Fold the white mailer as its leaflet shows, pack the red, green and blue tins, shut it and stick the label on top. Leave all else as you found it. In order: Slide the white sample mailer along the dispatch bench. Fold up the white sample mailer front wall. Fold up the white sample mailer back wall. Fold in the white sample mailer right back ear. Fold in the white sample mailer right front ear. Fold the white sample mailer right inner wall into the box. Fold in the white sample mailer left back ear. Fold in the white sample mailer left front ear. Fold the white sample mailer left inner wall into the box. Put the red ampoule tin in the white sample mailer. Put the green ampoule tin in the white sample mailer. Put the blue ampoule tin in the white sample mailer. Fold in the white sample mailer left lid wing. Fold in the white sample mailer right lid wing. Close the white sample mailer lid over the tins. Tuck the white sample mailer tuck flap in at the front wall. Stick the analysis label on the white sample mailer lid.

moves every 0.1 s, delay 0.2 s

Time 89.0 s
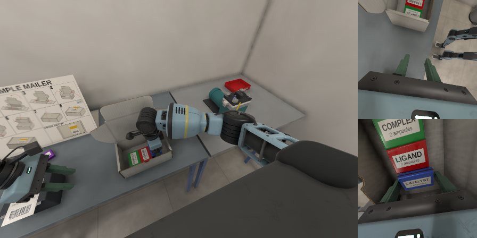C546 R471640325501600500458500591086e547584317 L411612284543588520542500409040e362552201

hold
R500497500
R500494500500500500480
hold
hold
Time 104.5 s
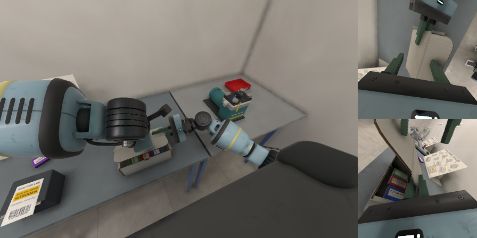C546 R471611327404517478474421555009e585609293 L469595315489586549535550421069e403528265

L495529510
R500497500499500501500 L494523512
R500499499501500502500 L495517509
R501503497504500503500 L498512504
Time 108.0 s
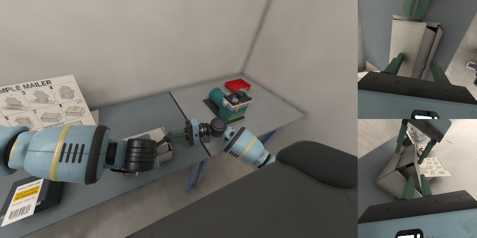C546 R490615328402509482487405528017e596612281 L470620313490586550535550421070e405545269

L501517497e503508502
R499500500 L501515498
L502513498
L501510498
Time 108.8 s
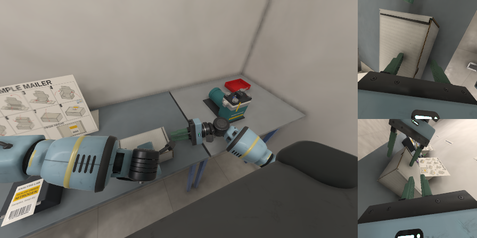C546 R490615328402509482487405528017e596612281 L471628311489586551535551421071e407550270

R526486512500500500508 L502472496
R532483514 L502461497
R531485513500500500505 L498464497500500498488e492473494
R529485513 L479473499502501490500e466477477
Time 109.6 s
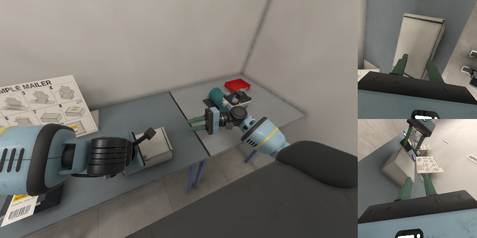C546 R510604336402509482486405528030e607604282 L457609309508584554544546423049e384539252

L435489490510499491496e456508419
R500499500 L435490487512499495500e469505421
L435491484512499497496
R500501500 L435493480512499500500
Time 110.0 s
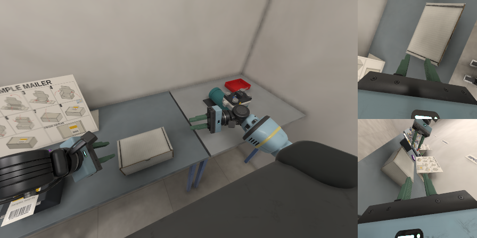C546 R510604337402509482487405528030e607604283 L429604305520572566551551430038e365542218

L435494477513499502500
L437497472514499504500
L439499469514499506497
L451501470512500506500
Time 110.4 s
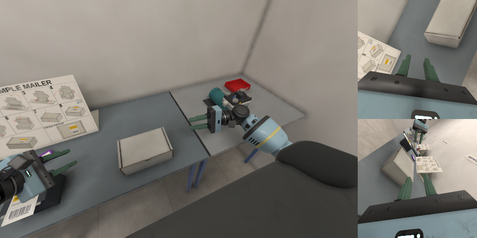C546 R511604337402509482487405528030e607604283 L402601295518558579550564442034e362547184

L468502477509501505500
L478503482506501505500
L481503483506501504500
L482503483506501503500
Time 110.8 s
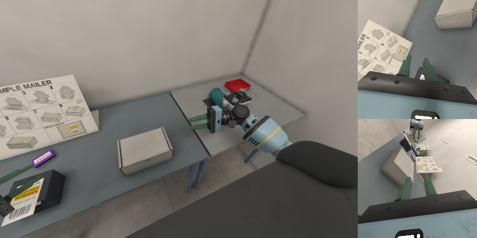C546 R511604337402509482487405528030e607604283 L387602285514548587545575451031e366549168

L484503485505501503500
L489502489503501503500
Re500500500 L493502493502501502500e501488498
Re500500500 L496502494502501501500e499487502
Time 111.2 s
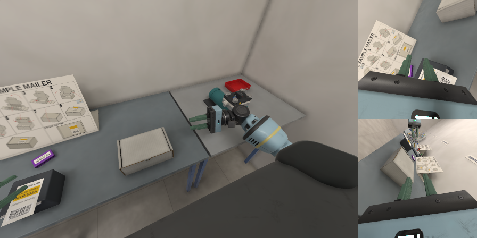C546 R510604337402509482487405528030e607604283 L379603278513542590540581457031e369547159

L497503494501501501500
L497502494501501501500
L497501494502501501500
L496502493502501501500
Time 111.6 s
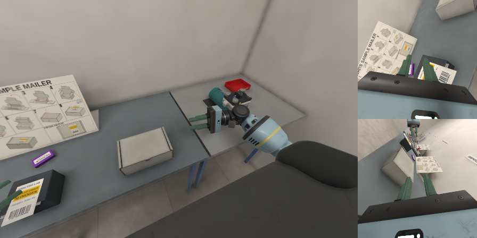C546 R510604337402509482487405528030e607604283 L378604275514540591538583458031e369543159

L496503493502500502500
L496503494501500502500
L497502494502501501500
L496502493502501501500
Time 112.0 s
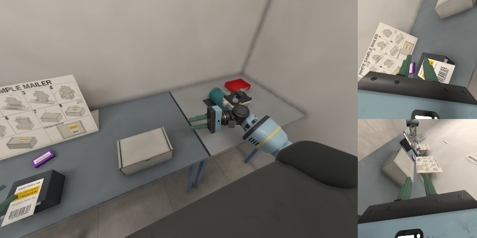C546 R510604337402509482487405528030e607604283 L376605273513537592535585460031e370542158

L496502493502501501500
L496502494501501501500
L496502494501501502500
L496501494502501502500
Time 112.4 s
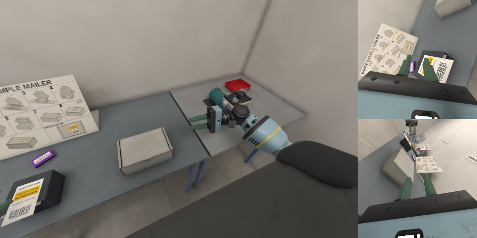C546 R510604337402509482487405528030e607604283 L375605270514535592534586462031e371540157

L497502493
L495507481504502503500
L491516460509506508500
L492523444511510511500
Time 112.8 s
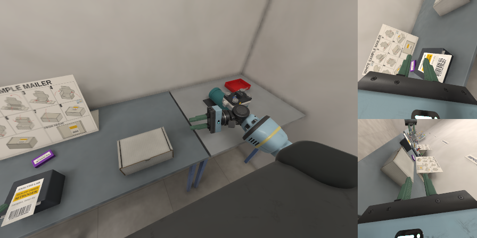C546 R510604337402509482487405528030e607604282 L373607265515532593530589465031e371539156

L499527439511513511500
L504522453508511508500
L504511477504505504500
hold
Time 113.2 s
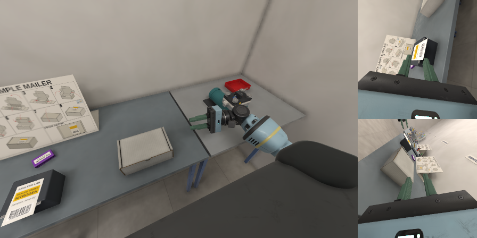C546 R511604337402509482487405528030e607604283 L372617242526521594512596475031e372538155

hold
L500500501
hold
hold
L499501501
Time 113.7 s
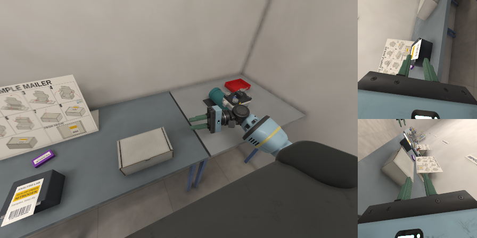C546 R510604337402509482487405528030e607604283 L372617241526520594511597476031e372538155

hold
hold
hold
L505505518500500500496
L510509535500500500495
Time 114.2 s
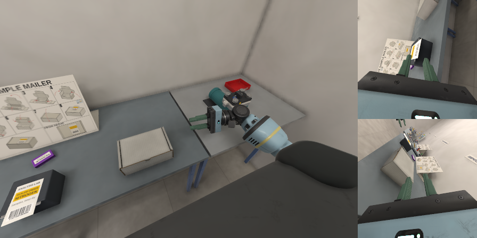C546 R510604337402509482487405528030e607604283 L372617241526520594511597476031e372538155

L511510538
L509508531
L507505524
L506504519
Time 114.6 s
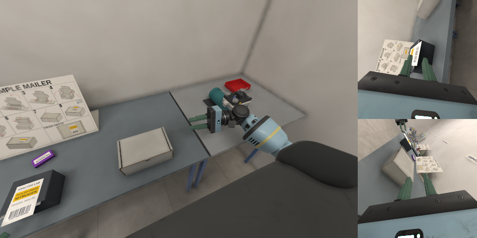C546 R510604337402509482487405528030e607604282 L376621255526520594511597476026e368546161

L503502511
hold
L500500500
L500500499500500500487
